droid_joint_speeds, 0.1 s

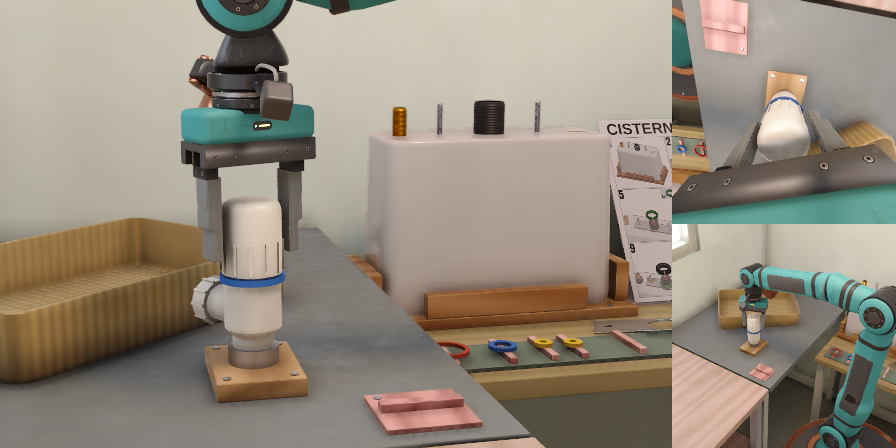R joints 9 -10 113 0 77 59, 540 -77 130, -1 0 -100, 93 37 0, 66. Camera 662 829 326, -21 -96 -19, -98 21 0

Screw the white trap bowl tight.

[0.00, 0.00, 0.00, 0.00, 0.00, -1.99, 0.40]
